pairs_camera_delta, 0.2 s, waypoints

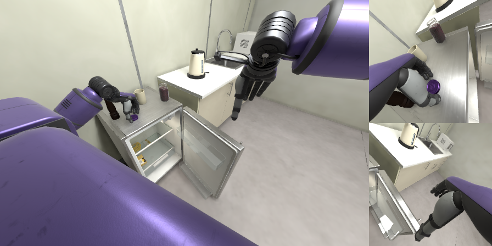R 277 -93 626, 1 75 66, 47 -59 66, 168, tips 26 -18 216, 37 182 218, 7 183 219, -22 184 213, -49 181 180. L -389 -59 940, 0 75 66, -6 66 -75, 83, tips 27 -26 218, 36 -136 219, 7 -136 219, -22 -137 213, -48 -140 191. Camera 1509, -1 -75 -66

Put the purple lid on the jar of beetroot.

R: position x=-1 y=+0 z=+0 | L: position x=+0 y=+5 z=+4 rotation rx=+0.1 ry=-0.1 rz=-0.1 grip=-23 thumb thumb_x=+0 thumb_y=-6 thumb_z=+0 index index_x=+0 index_y=+8 index_z=+0 middle middle_x=+0 middle_y=+8 middle_z=+0 ring ring_x=+0 ring_y=+8 ring_z=+0 little little_x=+0 little_y=+9 little_z=+0
